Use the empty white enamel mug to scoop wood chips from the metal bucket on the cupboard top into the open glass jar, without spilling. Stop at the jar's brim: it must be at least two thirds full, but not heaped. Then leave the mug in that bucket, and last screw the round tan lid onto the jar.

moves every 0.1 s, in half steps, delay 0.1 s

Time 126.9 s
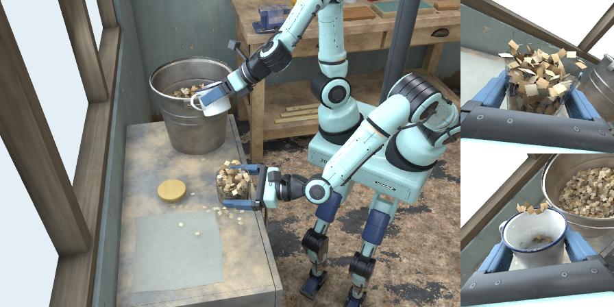C541 R481669505422560519540524589081e569606553 L494700444405520524518472594090e600636450

R497604453518490516500 L527570414464482496500
R495600455516490515500 L526572424468482495500
R496598455514490515500 L525576436474486497500
R495598459514490515500e347602445 L519570458484490497500
R496598463514492515500e367610436 L513560470490494499500
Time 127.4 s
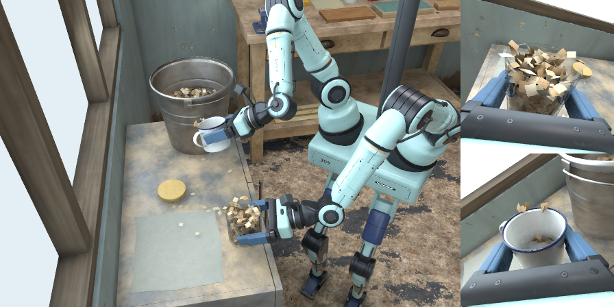C541 R480695494414546520529514594081e529622541 L500719426404527505505497600090e596644447

R496596470516492515500e394610434 L507546483494496500500
R498592479517492513500 L507536490
R500582487515492513500e451580440 L506520493
R501570496512494510500e473558444
R500564500512494510500e485546445
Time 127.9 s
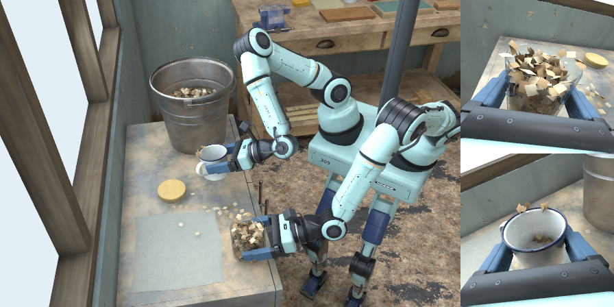C541 R480714489408535519523507597081e513640529 L501726423404527503503500600090e594649445

R499562502512494508500e491542447
R499552502510494507500e496536451
R499538502507496506500e502524459
R500522500e504514472
Re504506487
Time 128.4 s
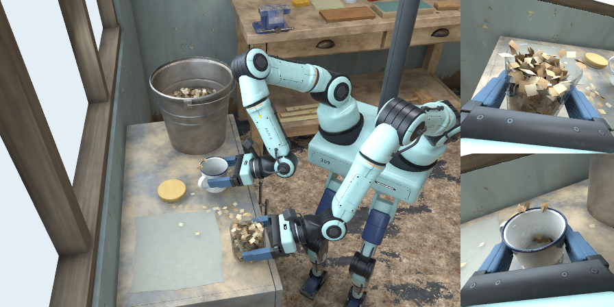C541 R479727489406528518519500598081e511650516 L501726423404528503503500600090e594649445

hold
R501500502
hold
hold
R502504501502500501500 L500500500501500504500
R502508501e506504487 L499502502502500507500
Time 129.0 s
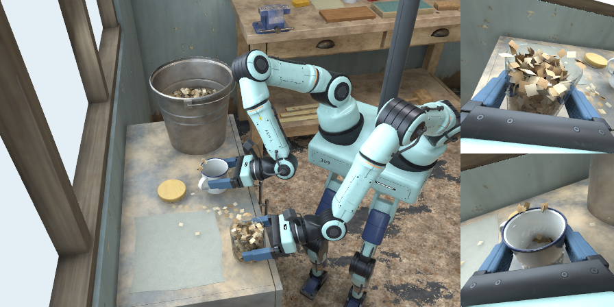C541 R479727489406528518519500598081e511650516 L501726423404527503503500600090e594649445

R502512501e509502482 L499508502502500509500
R502510501e509500482 L500508500502500509500
R502508501e503504488 L500510500502500507500
R501508498e500506492 L500510500
R500506500 L499508502
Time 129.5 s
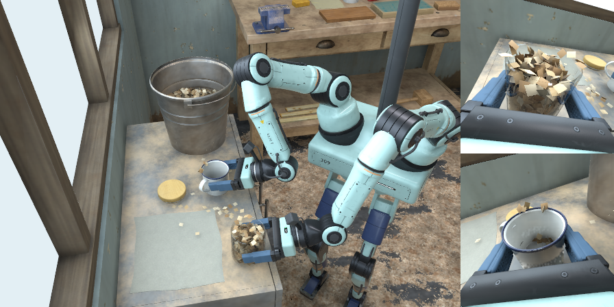C541 R480729489406528518519500598081e513650513 L501728423402522503503498600090e593652443

R500502500500500500513 L500506500
hold
hold
hold
R502500501 L500502500500500500510
R511492499
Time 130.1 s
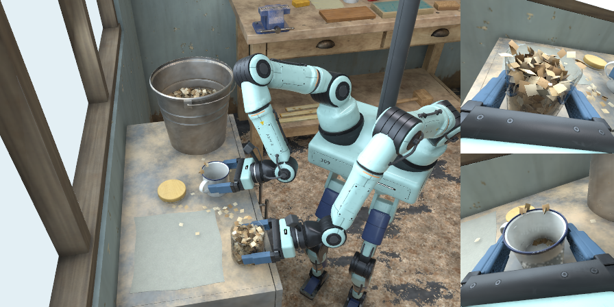C541 R480730489406528518519500598094e512651512 L501729423402521503503498600090e592654443

R520482497501498496500
R531466493500498492500
R541458489500498487500
R545454476498496479500
R540458464498494470500
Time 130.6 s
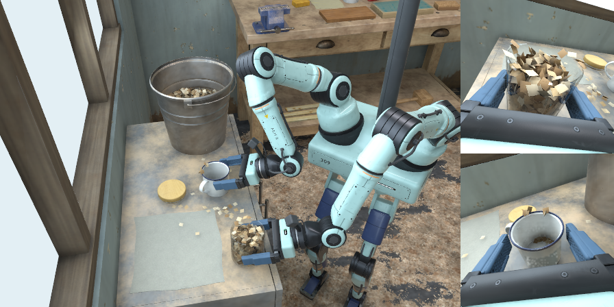C541 R485725488407532517518499598094e515645514 L501730423402521503503498600094e592654443

R528466454499492462500
R517476451499492460500
R510486451499492460500
R508490452499492460495
R507496454498492458500
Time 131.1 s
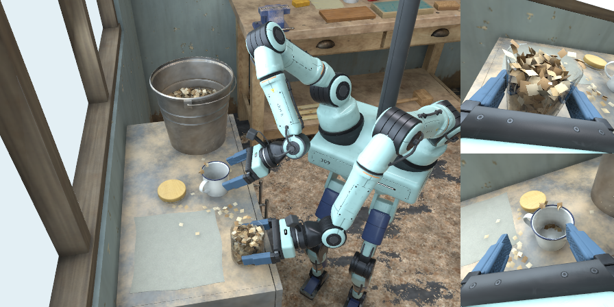C541 R492718477420559512511495599094e523631523 L501730423402521503503498600094e592654443

R504498457498490458495
R501504461497490460500e495498524
R501508463497490460497
R498514466499492460500
R496516470499492460496
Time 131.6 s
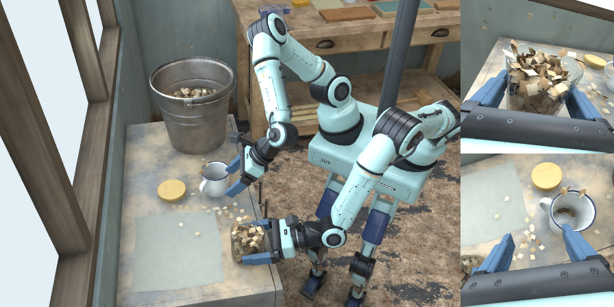C541 R492718469440580506502494600082e523630527 L501730423402521503503498600094e592654443

R497522474499492460500
R498528479497490460500
R498536485497490460500
R499542489497490460500
R501550498497492460500
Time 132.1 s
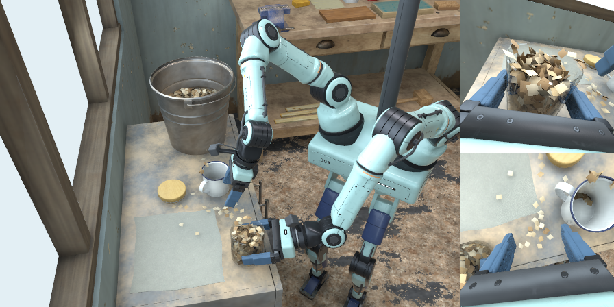C541 R492723463468595502493495600078e517635528 L501730423402521503503498600094e592654443

R501552502497492460497
R501548504500494465500
R501538504500494473500
R502522501500496485500
hold
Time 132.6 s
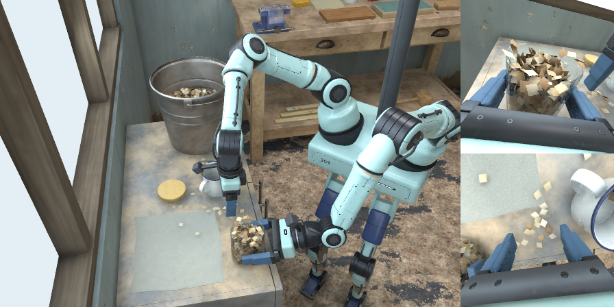C541 R492735463498600501486499599075e509647530 L501730423402521503503498600094e592654443

hold
hold
hold
R499512502498500499500
R499524502499500498500
R499532502
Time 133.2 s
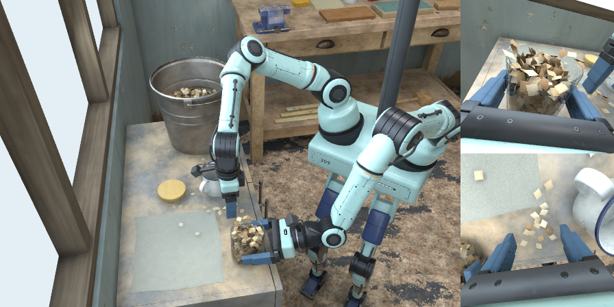C541 R492736463500600500486500599075e508648530 L501730423402521503503498600094e592654443

R498530499
R500524500
R500518500
hold
hold
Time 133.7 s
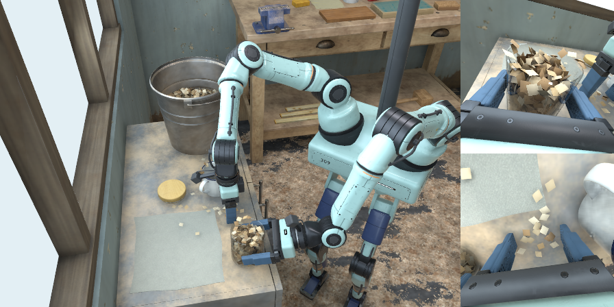C541 R492742463501600500486500599075e507650529 L501730423402521503503498600094e592654443

L500500500
hold
R500502500500500500496
hold
R500502500500500500496
hold
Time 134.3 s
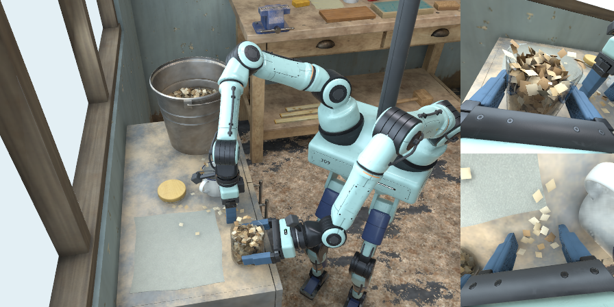C541 R492742463500600500486500599071e507650529 L501730423402521503503498600094e592654443

R500502500500500500496
hold
R500502500500500500496
hold
R500502500500500500496
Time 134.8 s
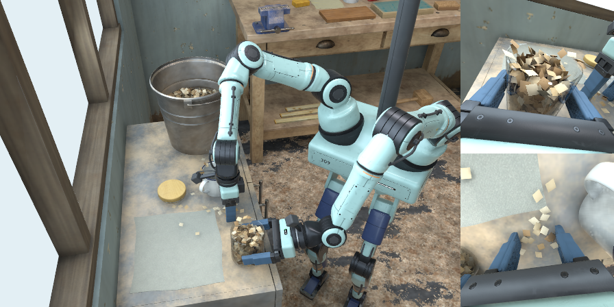C541 R492742463500600500486500599060e507650529 L501729423402521503503498600094e592654443

hold
R500502500500500500496
hold
R500502500501500498496
hold
